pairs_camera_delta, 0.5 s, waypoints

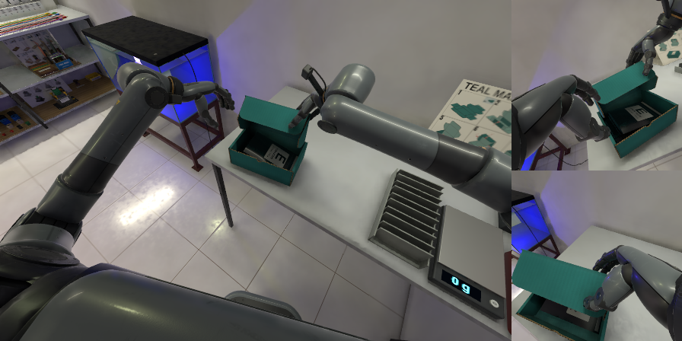R 127 -161 613, -52 42 74, 44 -61 66, 56, tips 17 10 124, 27 82 125, 6 84 124, -16 90 121. L -101 -167 587, 42 52 74, -53 80 -26, 56, tips 17 -11 123, 27 -83 125, 6 -83 124, -16 -83 121. Base. Camera 1377, 0 -61 -79

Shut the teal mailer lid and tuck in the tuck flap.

R: position x=-15 y=+41 z=+4 rotation rx=+20.0 ry=+8.0 rz=-5.9 grip=-10 thumb thumb_x=+0 thumb_y=+4 thumb_z=+0 index index_x=+0 index_y=-4 index_z=+0 middle middle_x=+0 middle_y=-4 middle_z=+0 ring ring_x=+0 ring_y=-1 ring_z=+0 | L: position x=+20 y=-44 z=+0 rotation rx=-6.3 ry=+1.6 rz=+17.7 grip=+3 thumb thumb_x=+0 thumb_y=+0 thumb_z=+0 index index_x=+0 index_y=-1 index_z=+0 middle middle_x=+0 middle_y=-1 middle_z=+0 ring ring_x=+0 ring_y=-1 ring_z=+0 | base forward=+0 left=+0 turn_left=+0.0
